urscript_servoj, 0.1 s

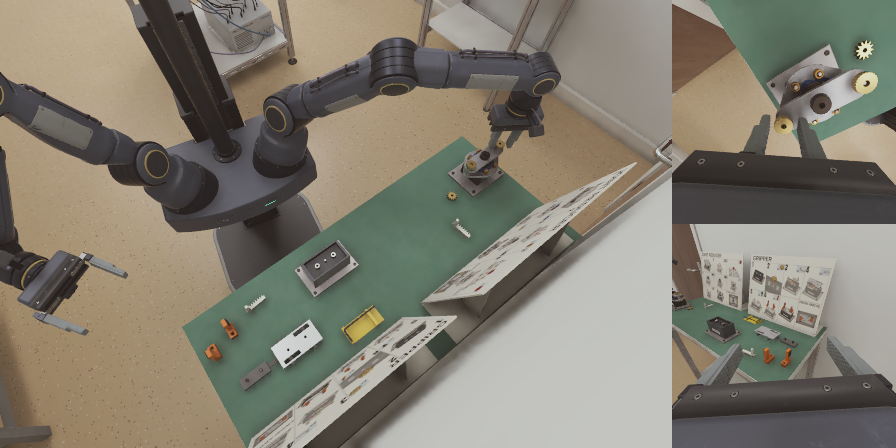R joints 36 4 -13 116 68 79 40, 406 -313 213, 68 71 -20, 73 -67 11, 110. L joints 30 40 -53 51 25 82 88, 363 679 102, 0 0 -100, -39 -92 0, 35. Torso joints 472. Base. Camera 777 53 890, -43 15 -89, 41 91 -4
servoj([0.6365, 0.0709, -0.2248, 2.0251, 1.1913, 1.3725, 0.7059]) # right
rq_move(0) # right
servoj([0.5163, 0.7024, -0.9288, 0.8818, 0.4295, 1.4326, 1.5427]) # left
rq_move(174) # left
set_torso([0.472])
set_base([0.000, 0.000, 0.0000])

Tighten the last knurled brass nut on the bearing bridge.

servoj([0.4929, 0.7249, -1.0075, 0.8810, 0.4927, 1.4468, 2.0045]) # left
